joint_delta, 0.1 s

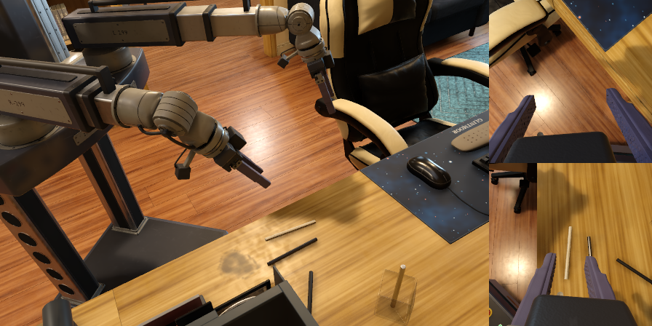R joints 6 12 26 25 -66 -49, 593 -136 209, 45 34 -83, 61 -79 0, 32. L joints 5 65 98 0 -71 5, 688 227 181, 33 3 -95, 17 -99 3, 80. Torso joints 667. Camera 793 -670 721, -31 71 -64, 95 30 -12

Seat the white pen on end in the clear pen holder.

R499500500498499501500 L501500500500498499500 T473
